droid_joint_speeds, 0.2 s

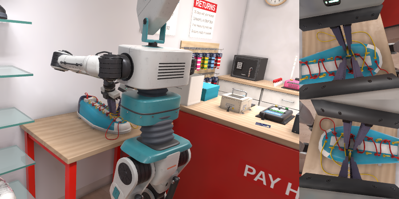R joints 93 43 -115 111 84 -49 -29, 440 -113 854, 12 30 -95, 98 10 16, 7. L joints 87 16 -107 101 72 -55 6, 433 -56 856, 18 -30 -94, -98 -9 -16, 20. Torso joints 384. Base. Camera -769 788 1357, 70 -67 -26, -67 -74 10

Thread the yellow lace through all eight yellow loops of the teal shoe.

[-0.01, -0.01, 0.00, 0.01, -0.02, 0.00, 0.03, 1.00, 0.00, -0.01, 0.00, 0.00, 0.00, 0.00, 0.00, 0.84, 0.000, 0.000, 0.000, 0.00]
